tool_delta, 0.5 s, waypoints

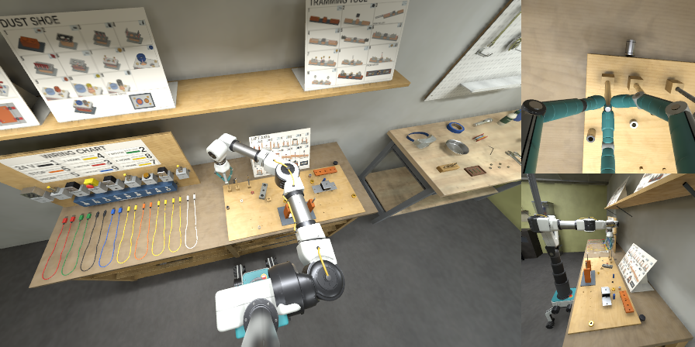R -211 936 544, 0 100 0, 97 0 -23, 8, tips 0 -11 199, 9 5 199, -9 5 199. Base. Camera 1085, 0 84 54, 100 0 0

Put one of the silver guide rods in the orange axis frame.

R500500500500500500495t500513495i483490493m517490493 B500500500
